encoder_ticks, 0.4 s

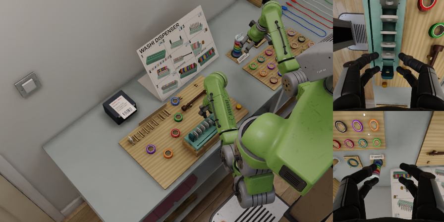R joints 26 -4 61 63 56 -132 -65, 541 -387 207, 28 0 -96, 0 100 0, 50, tips 18 -33 147, 18 33 147, -18 33 147, -18 -33 147. L joints -32 -16 66 54 132 133 -16, 422 -22 104, -3 0 -100, 100 2 -3, 43, tips 18 29 147, 18 -30 147, -18 -28 146, -18 28 147. Torso joints 775. Base. Camera -86 640 1462, 42 -33 -84, -68 -74 -5
2344,2005,2737,2760,2683,544,1310,50,18,-33,147,18,33,147,-18,33,147,-18,-33,147,1682,1864,2799,2660,3550,3560,1870,43,18,29,147,18,-30,147,-18,-28,146,-18,28,147,775,0,0,2048

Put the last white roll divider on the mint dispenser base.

2343,2005,2737,2760,2682,544,1310,50,18,-33,147,18,33,147,-18,33,147,-18,-33,147,1739,1855,2867,2632,3508,3618,1772,35,18,27,146,18,-27,146,-18,-28,146,-18,28,146,775,0,0,2048
